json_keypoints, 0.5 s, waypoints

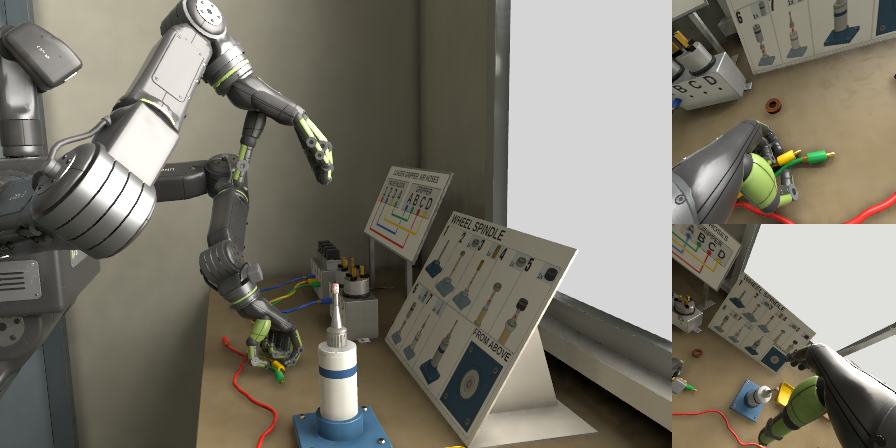R 431 -264 368, 0 0 -100, 100 0 0, 96, tips 15 -12 123, 21 106 124, 4 106 125, -13 107 122, -28 104 102. L 423 -63 0, -10 -30 -95, -92 -34 21, 13, tips 17 -27 106, 17 -67 108, 6 -44 74, -10 -40 66, -21 -39 59. Base. Camera 352 -1050 418, 19 97 -15, 98 -20 -3
{"right": {"points": [430.6, -264.4, 487.8, 372.5, -264.3, 367.8, 488.5, -264.4, 367.7], "thumb": [14.9, -12.0, 123.1], "index": [21.1, 105.6, 124.2], "middle": [3.9, 106.3, 125.3], "ring": [-12.6, 106.7, 121.6], "little": [-28.2, 104.3, 102.2]}, "left": {"points": [435.5, -27.2, 113.9, 408.5, -68.7, 3.4, 438.5, -57.6, -3.3], "thumb": [17.2, -27.4, 106.2], "index": [17.3, -66.7, 107.6], "middle": [6.4, -43.6, 74.2], "ring": [-9.7, -40.1, 66.0], "little": [-21.3, -38.9, 59.4]}, "base": [0.0, 0.0, 0.000]}

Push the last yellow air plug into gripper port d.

{"right": {"points": [430.8, -264.4, 487.7, 372.5, -264.3, 367.9, 488.5, -264.5, 367.6]}, "left": {"points": [435.6, -27.3, 113.7, 412.6, -67.3, 2.3, 434.1, -59.3, -2.5], "thumb": [17.2, -32.4, 106.2], "index": [17.8, -57.6, 107.7], "middle": [6.4, -43.6, 74.4], "ring": [-9.7, -40.3, 65.5], "little": [-21.4, -39.2, 59.8]}}
